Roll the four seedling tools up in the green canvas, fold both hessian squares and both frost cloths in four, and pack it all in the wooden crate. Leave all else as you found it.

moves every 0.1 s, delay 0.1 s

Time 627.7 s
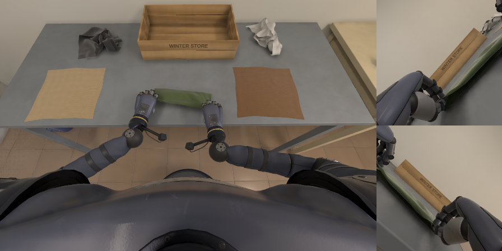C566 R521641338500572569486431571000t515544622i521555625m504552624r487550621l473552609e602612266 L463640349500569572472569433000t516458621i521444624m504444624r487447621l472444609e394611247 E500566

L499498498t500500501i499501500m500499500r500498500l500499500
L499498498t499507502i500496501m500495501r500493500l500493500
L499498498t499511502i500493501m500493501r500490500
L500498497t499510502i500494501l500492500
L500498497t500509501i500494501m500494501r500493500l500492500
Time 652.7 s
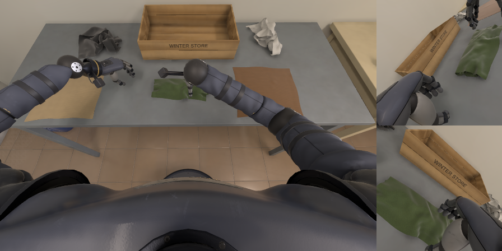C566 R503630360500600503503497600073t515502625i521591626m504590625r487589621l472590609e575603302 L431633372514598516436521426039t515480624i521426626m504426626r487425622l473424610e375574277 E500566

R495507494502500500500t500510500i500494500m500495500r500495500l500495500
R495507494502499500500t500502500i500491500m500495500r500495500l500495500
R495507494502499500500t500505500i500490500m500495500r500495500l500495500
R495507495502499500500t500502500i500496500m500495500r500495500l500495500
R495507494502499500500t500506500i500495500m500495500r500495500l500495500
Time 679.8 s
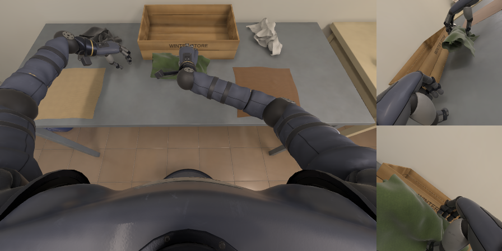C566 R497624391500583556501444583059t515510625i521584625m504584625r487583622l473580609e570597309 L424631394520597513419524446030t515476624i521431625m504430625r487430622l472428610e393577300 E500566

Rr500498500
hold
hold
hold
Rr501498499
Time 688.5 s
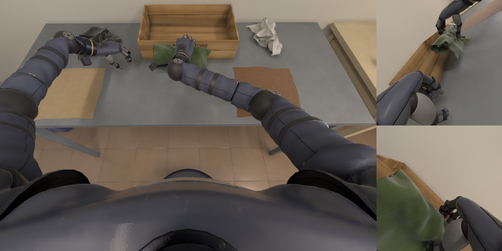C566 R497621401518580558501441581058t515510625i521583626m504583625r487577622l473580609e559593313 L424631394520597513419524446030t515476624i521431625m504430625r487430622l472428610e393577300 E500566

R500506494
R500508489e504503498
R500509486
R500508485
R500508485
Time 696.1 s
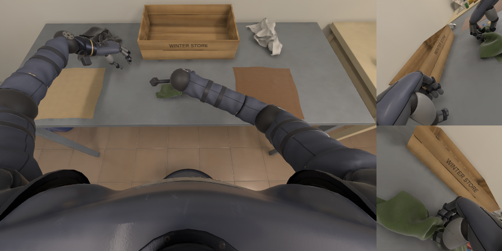C566 R496641368510599508500492600015t515535622i521566625m504565625r487567622l472564609e565602306 L424631394520597513419524446030t515476624i521431625m504430625r487430622l472428610e393577300 E500566

Rt500497501i500497499r500499500
Ri500497500l500498500
Rt500496501
Ri500498500
Rt500496501i500499500m500501501r500501500l500501500
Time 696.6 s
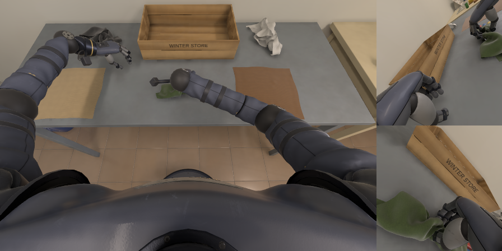C566 R496641368510599508500492600016t515533623i521564625m504564624r487566622l472562609e565602306 L424631394520597513419524446030t515476624i521431625m504430625r487430622l472428610e393577300 E500566

Rt500491501i500505500m500506501r500505500l500508501
Rt500486501i500511500m500512501r500510500l500515501
Rt500485501i500513500m500512500r500511500l500516500
Rt500486501m500511500r500507500
Rt501487501m500506500
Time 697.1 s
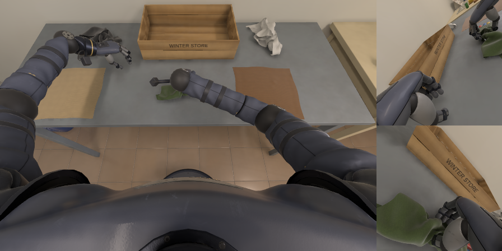C566 R496641368510599507501492600035t515524623i521574625m504574625r487576622l472576610e565602306 L424631394520597513419524446030t515476624i521431625m504430625r487430622l472428610e393577300 E500566

Rt501491500m500502500
Rt501493500m500499500
Rt501490500i500504500m500503500r500504500l500505500
hold
R500501500500500500500t501490500i500506500m500506500r500506500l501506500
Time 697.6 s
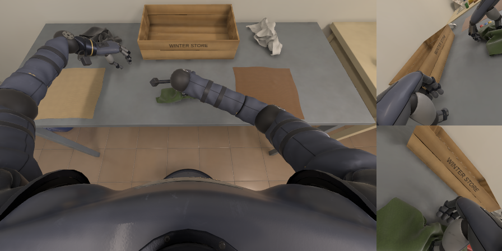C566 R496642368510599507501493600053t515511624i521579625m504579625r487579622l472582610e565602305 L424631394520597513419524446030t515476624i521431625m504430625r487430622l472428610e393577300 E500566

Rt501492500l501503500
R501500500500500500500t501491499i500506500m500506500r500506500l500505499
Ri500504500
R500500500500500501500t501494499i500505500m500505500r500505500l500504499
R500499500t501496500
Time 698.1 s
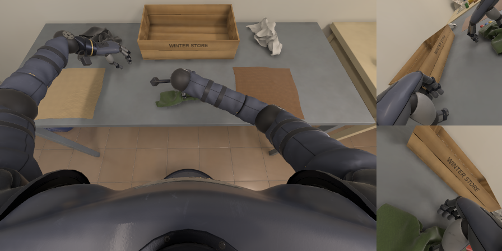C566 R497642368510599506500494600074t515499623i521588625m504588625r487588622l472591609e566602305 L424631394520597513419524446030t515476624i521431625m504430625r487430622l472428610e393577300 E500566

R501495500499500501500t501496500i500504500m500504500r500505500l500503499
R501489500499500501500i500503500r500503500
R502480500500500502500t500500501i500503500m500503500r500503500l500503499
R505468500500500503500t499503501e509490507
R509463500500500503500t499504501e512487508
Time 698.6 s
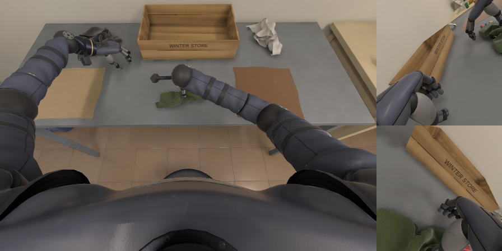C566 R497637367507600505500495600083t516495624i521593625m504593625r487594622l472594607e567601306 L424631394520597513419524446030t515476624i521431625m504430625r487430622l472428610e393577300 E500566

R513467500499499502500
R516473500498498501500
R521475501498498501500
R526476501499497501500
R531478500499496501500
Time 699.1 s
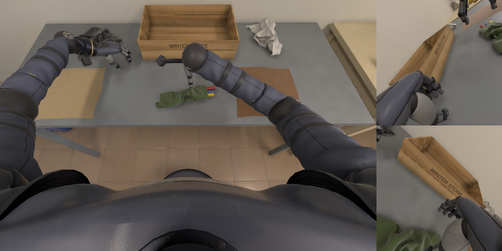C566 R505620368504600504498496600080t515499625i521594625m504594625r487594622l472595607e575595309 L424631394520597513419524446030t515476624i521431625m504430625r487430622l472428610e393577300 E500566

R536480501498495501500
R540483501498495501500e537489492
R542486501499495501500
R542489501499494501500
R537493501498495501500
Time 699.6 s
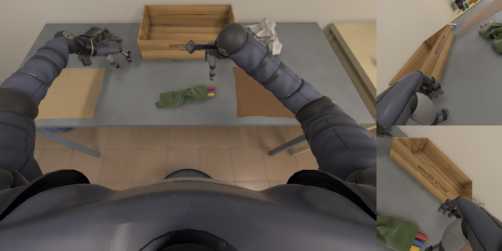C566 R527609368501600502488499599080t515499625i521594625m504594625r487594622l472595607e597589303 L424631394520597513419524446030t515476624i521431625m504430625r487430622l472428610e393577300 E500566

R528496501499497501500
R517498501500498500500
R507500500
hold
R500500500
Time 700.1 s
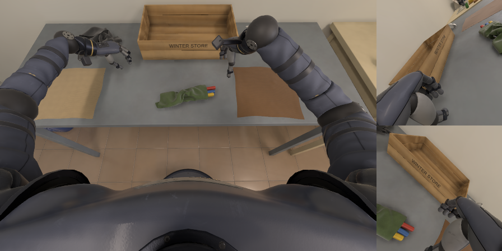C566 R538607369500600500483500599080t515499625i521594625m504594625r487594622l472595607e604587300 L424631394520597513419524446030t515476624i521431625m504430625r487430622l472428610e393577300 E500566

hold
L505498497500501500500t501498500i500501500r500501500l500501500
L513496493500503502500t501493499i500503500m500501500
L523494488499506504500t500499500i499500500m501500500r500503500l500503500
L533491483497508505500t500496500i500502500m500502500e494492498
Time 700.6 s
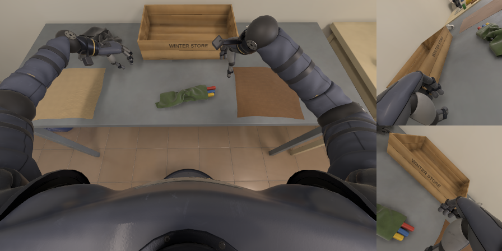C566 R538607369500600500484500599080t515499625i521594625m504594625r487594622l472595607e604587300 L430630391518598512416521450025t515472624i521433625m504431625r487431622l472429610e391576299 E500566

L538489480497509506500t500502501i500501500m500499500r500503500l500503500e495490500
L539489479497509506500t500497500i500503500m500501500e498491502
L540489479497510506500t500499500m500502500r500503500l500503500e501491504
L540489479497510506500i500502500m500505500e504492507
L539489480497509505500t500498500i500503500r500502500l501502500e506492509
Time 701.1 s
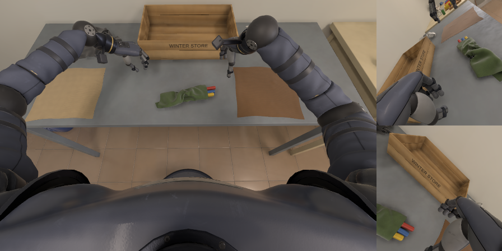C566 R538607369500600500484500599080t515499625i521594625m504594625r487594622l472595607e604587300 L449624381508600505407509463022t515470624i521435625m504433625r487435622l472433610e390572300 E500566

L535490481497508505500t500501500i500501500m500499500
L529492484498507504500t500495499i500503499m500500499r500502500l500502500
L522494488499506503500t499500500i500501500m500501500
L514496493499503502500t500496499i500502500m500502500
L506498497t501493498i500504499m500503500
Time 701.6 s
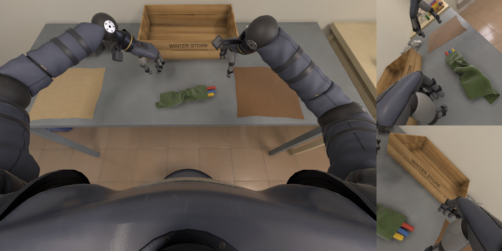C566 R538607369500600500484500599080t515499625i521594625m504594625r487594622l472595607e604587300 L465620372500600500403500476016t515468624i521438625m504436625r487438622l472436610e394569305 E500566

L501500499t500500501i500500501m500502500
Lt500502501i500500501m500499500
Lt499504502i500498501m500501501
L501503496
L503508488m500502500
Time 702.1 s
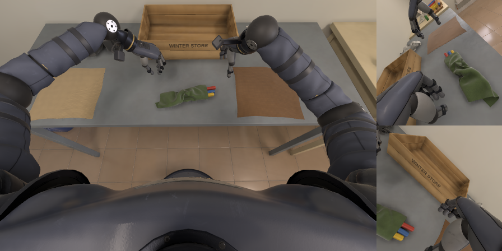C566 R538607369500600500484500599080t515499625i521594625m504594625r487594622l472595607e604587300 L466620371500600500403500476015t515468625i521439626m504438626r487438622l472436610e394569305 E500566

L506515479t500499500i500501500
L508521472m500501500
L508524470m500501500r500501500l500501500
L508523473500501500500
L507521478
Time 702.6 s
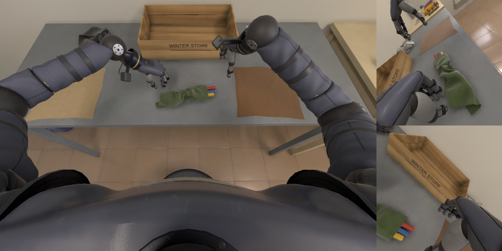C566 R538607369500600500484500599080t515499625i521594625m504594625r487594622l472595607e604587300 L470631357500600500403500476013t515467625i521439626m504439625r487439622l472437610e390574299 E500566

L506519483
L504518489
L502517493e500504498
L502514496
L501511498
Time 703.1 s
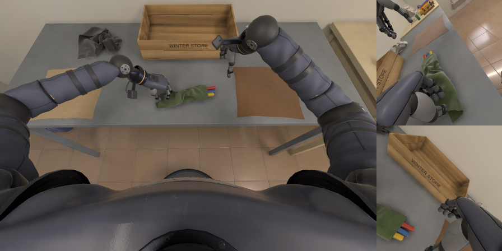C566 R538607369500600500484500599080t515499625i521594625m504594625r487594622l472595607e604587300 L472641351500600500403500476013t515467625i521440626m504439625r487439622l472437610e390577297 E500566

L501509498
L500508498
L500508498m500497502
hold
Lm500493505
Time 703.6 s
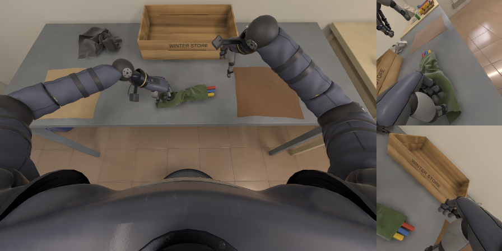C566 R538607369500600501484500599080t515499625i521594625m504594625r487594622l472595607e604587300 L472643351500600501403501476010t515467625i521440626m504445622r487439622l472437610e390578297 E500566

Lm499491506
Lm499490506
Lm499488506
Lm500487506
Lm500486507
Lm500485507
Lm499484507
Lm499483507
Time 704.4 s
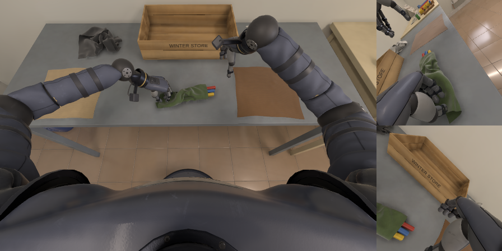C566 R538607369500600501484500599080t515499625i521594625m504594625r487594622l472595607e604587300 L472642351500600501403501476010t515467625i521440626m504444623r487439622l472437610e390578297 E500566

Lm499483507
Lm500482507
L500507498
Lm500482507
hold
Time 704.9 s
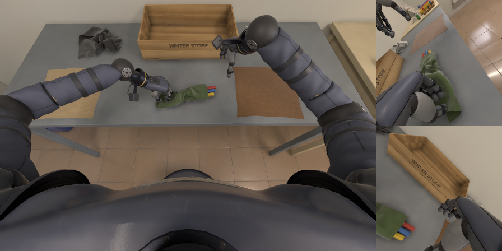C566 R538607369500600501484499599080t515499625i521594625m504594625r487594622l472595607e604587300 L472642351501600502403501476012t515467625i521440626m504441624r487439622l472437610e390578297 E500566

Lm499483506
hold
Lm499483506
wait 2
Lm500483506
hold
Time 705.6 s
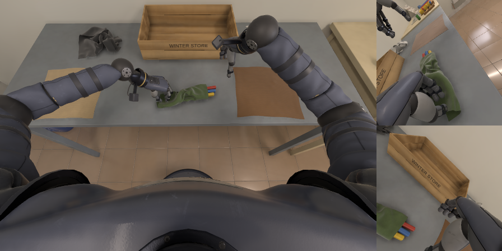C566 R538607369500600501484499599080t515499625i521594625m504594625r487594622l472595607e604587300 L472642351501600502403501476013t515467625i521440626m504439625r487439622l472437610e390578297 E500566

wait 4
Lm499485506
hold
L499508497
L498507497m500486506
L496506497m500487505
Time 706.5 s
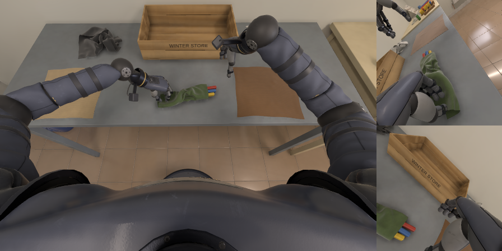C566 R538607369500600501484499599080t515499625i521594625m504594625r487594622l472595607e604587300 L472642351501600502403501476014t515467625i521440626m504437626r487439622l472437610e390578297 E500566

L493506496
L492507496m500490504
L491508496m500494503
L490508495m501497502
L488509495m501501500
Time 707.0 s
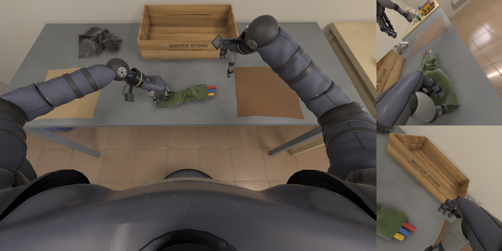C566 R538607369500600501484499599080t515499625i521594625m504594625r487594622l472595607e603587300 L468641350501600502403502476018t515467625i521440626m503428630r487439622l472437610e387577294 E500566

L487509496m501504499
L487509496m500507499
L487508496m500508499
L490502498m500507498
L492499498m500505497
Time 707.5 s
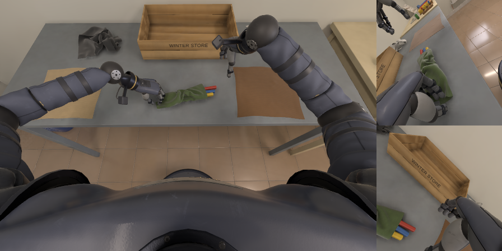C566 R538607369501600500484500599080t515499625i521594625m504594625r487594622l472595607e604587300 L463643348500600500403500476014t515467625i521440626m504437628r487439622l472437610e384576290 E500566

L494499498
L496500499
L498500500
hold
hold
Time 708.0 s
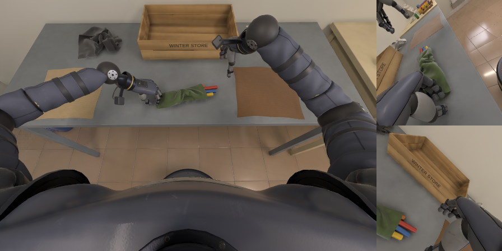C566 R538607369500600500484500599080t515499625i521594625m504594625r487594622l472595607e604587300 L461643348500600500403500477013t515467625i521440626m504440625r487439622l472437610e383576289 E500566

hold
hold
hold
hold
hold
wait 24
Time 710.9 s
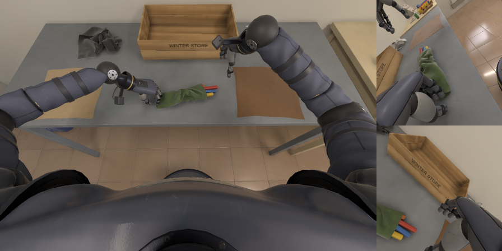C566 R538607369500600500484500599080t515499625i521594625m504594625r487594622l472595607e604587300 L461643348500600500403500477013t515467625i521440626m504440625r487439622l472437610e383576290 E500566

hold
hold
hold
hold
hold
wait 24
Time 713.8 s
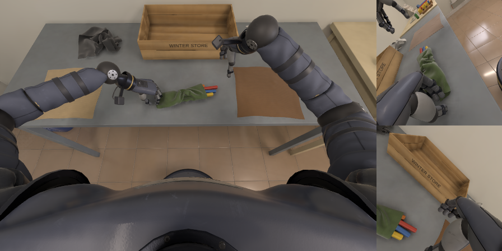C566 R538607369500600500484500599080t515499625i521594625m504594625r487594622l472595607e604587300 L461643348500600500403500477013t515467625i521440626m504440625r487439622l472437610e383576290 E500566

hold
hold
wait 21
R502502501500499500500t500502500i500498500m500498500r500498500l500499501 L500499500t500499500i500501500m500501500r500501500l500501500
R504504502t500503500r500494500l500495502 L500497500i500502500m499500500r500503500l500503500
R506506504t500508501i500496501m500497501 L500495500500500499500t500494499i500504499m500501500r500507500l500507500
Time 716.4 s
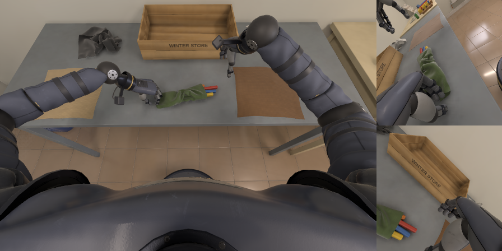C566 R539608369500600500483500599078t515500625i521593625m504593625r487593622l472594607e604587299 L461643348500600500403500477012t515467625i521440626m504440625r487440622l472438610e383576290 E500566

R507508505500499500500t500504500i500495500m500495500r500495500l500496501 L500494499t500497500m500503500r500503500l500503500
R507510505t500503500m500495500r500495500l500495501 L499494499500500498500t500496499i500503499m500501500r500505500l501505499
R506511504500499500500t499505500i500494500m500492500r500495500l500495500 L499494500501500498500t500499500i500501500m500503500r501500500l501500499
R505512504t499509500i500496500m500495500r500495500l500495500 L500494500501500497500t500497499m500501500
R504513504500499500500t500509500i500492500m500492500r500495500l500495500 L500494500501500497500t500498501i500501501m500503500r500504500l500503500
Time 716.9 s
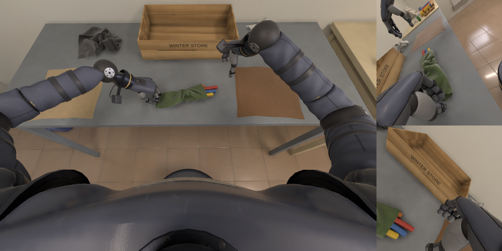C566 R542612371501600500481500598065t515506625i521587626m504586625r487585622l472586609e605588297 L460640347503600501403503476004t515462624i521444625m504442625r487446622l473444609e382575288 E500566

R504513503t500508499i500496500m500495500r500495500l500495500 L499494500501500497500t500496500i500504500m500505500
R504514502i500493500m500492500r500495500l500495500 L499494500501500496500t500496500i500505500m500505500
R503515502500499500500m500495500r500495500l500495500 L499494499501500496500t500497499i500502499m500501499
R502515502t500507500i500491500m500495500r500495500l500495500 L499494499501500496500t500493498i500504499m500501499
R501516501t500508500i500494500m500495500r500495500l500495500 L500494500500500496500t501489496i500506498m500502499
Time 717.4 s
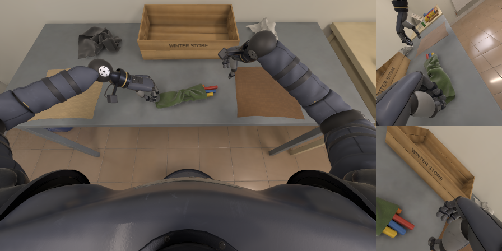C566 R544620373500600500480500598043t515517624i521577626m504575625r487577622l472578609e606590295 L460636347509600503403510477000t515459624i521447626m504448625r487449622l473447609e380575286 E500566

R500517500i500492500m500491500r500491500l500492500 L502493500501500495500t501492498i500505499m500502500
R499519500t500508500i500494500m500495500r500495500l500495500 L506492501501500494500t501497499i499503499m501500500
R499522500i500491500m500492500r500492500l500492500e499505495 L510492501501500494500
R499524500t500509500m500495500e499505495 L515493501502500493500
R499524500t500503500i500493500m500495500r500494500l500495500 L519493502502500491500m500501500
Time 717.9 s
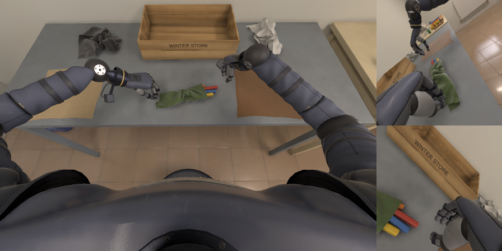C566 R544632373501600500479500598019t515530624i521563626m504564625r487566622l472567609e605594292 L464632348520598505405521477000t515457624i521447626m505448625r487450622l473447609e380576284 E500566

R498522499t500503500i500494500m500495500r500494500l500495500 L520494502502500491500
R497518499t500504500i500493500m500495500r500494500l500495500 L518496502502500491500e505507502
R496514499i500493500m500495500r500494500l501495500 L517498500502500492500
R495510499t500504500i500494499m500494500r500494500l501494500 L514501500502500493500
R495506499t500504500m500495500r500494500l500495500 L511501500502500494500
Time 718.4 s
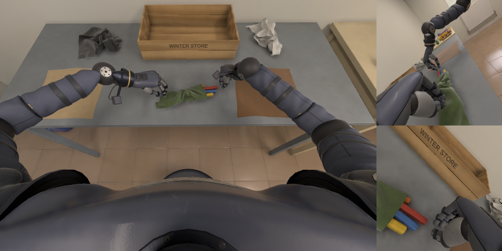C566 R542643373500600500479500598004t515536624i521553626m504557626r487556622l472559609e603598291 L475630349536593509410537478000t515457624i521447626m505448625r487450622l473447609e383581285 E500566

R496504499t500504500m500495500l500495500 L508500499501500495500
Rt500505500
Rt500501499m500499499
Rt500506498i500496499m500498499 L500500500
Rt501510497i499493498m500497499
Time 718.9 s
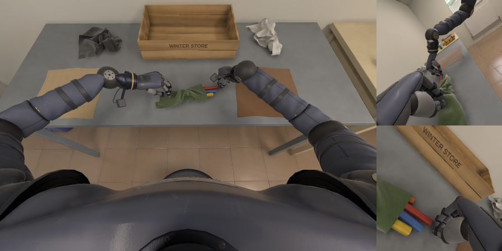C566 R541644373500600500480500598000t515540624i521552625m504551625r487551622l472553609e602598291 L478630349541591510412542479000t515457624i521447626m505448625r487450622l473447609e383583284 E500566

Rt501513495i499492497m500496498 Li500503499
R498500500t501504499i500497499m500499500
R496500499t501503499
R493499498 Li500503499
R491499498 Lt500497499
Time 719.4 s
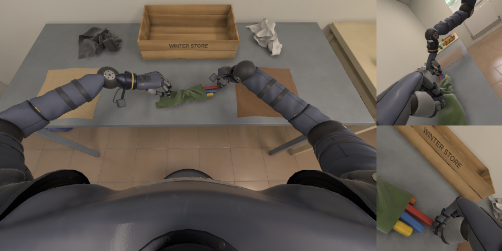C566 R540644373500600500480500598000t515542624i521551626m504550625r487551622l472553609e601599291 L478630349541591510412542479000t515457624i521447626m505448625r487450622l473447609e383583284 E500566

R491500498
R491500498
R491500497
R492500497
R492500498
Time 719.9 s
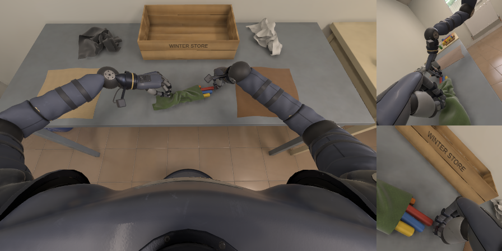C566 R535644371500600500480500598000t515542624i521551626m504550625r487551622l472553609e598600292 L478630349541591510412542479000t515457624i521447626m505448625r487450622l473447609e383583284 E500566

R492500499
R494500499
R497500499
hold
R499500499 Lt501496499
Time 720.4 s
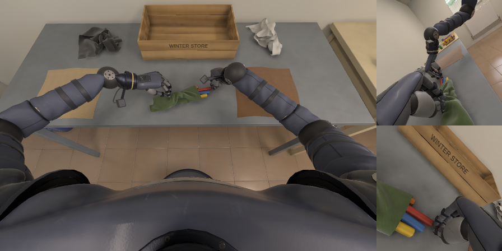C566 R532644371501600500480500598000t515542624i521551626m504550625r487551622l472553609e597601292 L478630349541591510412542479000t515457624i521447626m505448625r487450622l473447609e384583284 E500566

hold
hold
hold
L511501500504498501500
Rt500503499 L523502500508496502500
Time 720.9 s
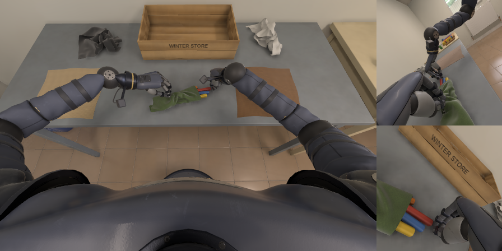C566 R532644371501600500480500598000t515542624i521551626m504550625r487551622l472553609e597601292 L478630349541591511412542478000t515457624i521447626m505448625r487450622l473447609e384583285 E500566

L528502500509496502500
L528501500510497502500e508495515
L527502500510497502500e509494517
Rt501503499 L528502499510496502500e513510509
L529503499510496502500e520533496
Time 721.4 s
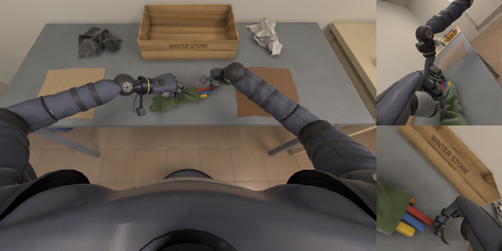C566 R532644371501600500480500598000t515541624i521551626m504549625r487551622l472553609e597601292 L492631350536589528412542480000t515457624i521447626m505448625r487450622l473447609e387582291 E500566

L529504500510496502500e526544487
L526506501510496502500e528542486
L524508501510496502500e527535487
L517509501507497502500e521525490
L508509501504498501500
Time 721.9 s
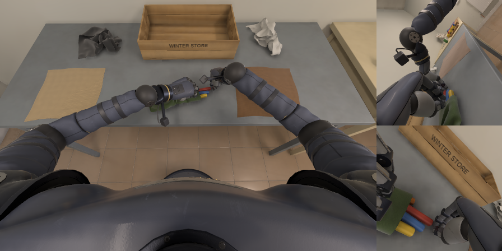C566 R532644371501600500480500598000t515541624i521551626m504549625r487551622l472553609e597601292 L508634351530583547411543481000t515457624i521447626m505448625r487450622l473447609e403604286 E500566

L502510500t500497499
L500511500
L500512500
L500512500
L500510500t501494498i500504498r500504500l500504500
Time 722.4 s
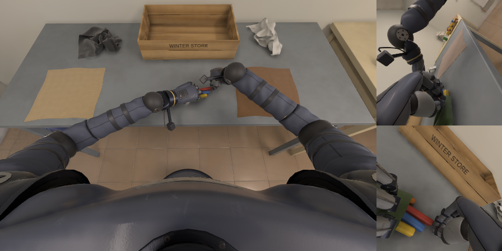C566 R532644371501600500480500598000t515541624i521551626m504549625r487551622l472553609e597601292 L509640351529582549411542481000t515457624i521447626m505448625r487450622l473447609e405606284 E500566

L500507500t501490497i499507498m500502499
L500505500t502489496i499507497
hold
hold
hold
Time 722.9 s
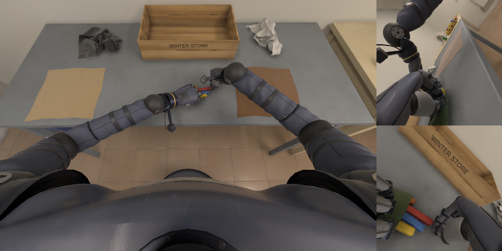C566 R532644371501600500480500598000t515541624i521551626m504549625r487551622l472553609e597601293 L509642351529582550412543482000t514455623i521447626m504449624r487453622l472451609e405607284 E500566

Lt502491497
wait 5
R499500500
R497500500
R495500499
R495500499
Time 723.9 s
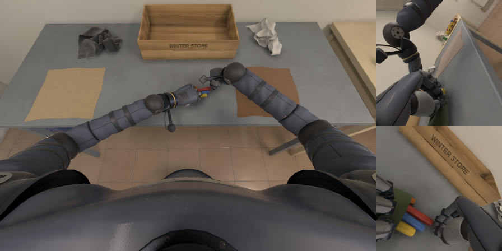C566 R531644371500600500480500598000t515541624i521551626m504549625r487551622l472553609e596601293 L509642351529582550412543482000t514454623i521447626m504449624r487453622l472451609e405607284 E500566

R494500499 L499503499
R494500499
R494500499 L499502500
R494500498
R494500498
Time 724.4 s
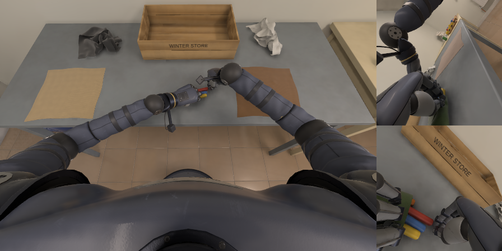C566 R528644370500600500480500598000t515541624i521551626m504549625r487551622l472553609e594602293 L509642351529582550412543482000t514454623i521447626m504449624r487453622l472451609e405607284 E500566

R495500499
R496500500
R497500500
hold
hold
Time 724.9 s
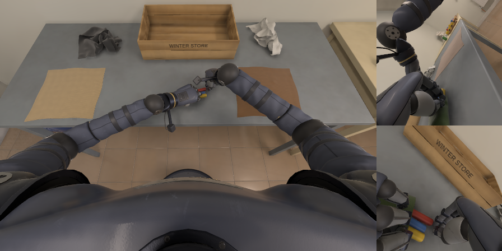C566 R526644369501600500480500598000t515541624i521551626m504549625r487551622l472553609e593603294 L509642351529582550412543482000t514454623i521447626m504449624r487453622l472451609e405607284 E500566

L500502500
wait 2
R500500501496500500500
R500500501491500500500
R499500503488499500500
R498501503485499500500
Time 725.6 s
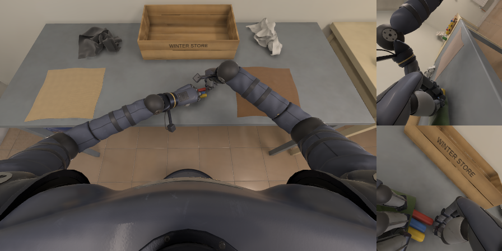C566 R526644369501600494480506598000t515541624i521551626m504549625r487551622l472553609e592602296 L509642351529582550411543482000t514454623i521447626m504449624r487453622l472451609e405607284 E500566

R498500503484499499500
R498500503484499499500
R498500502487500500500
R497500501491500500500e491492511
R497500500
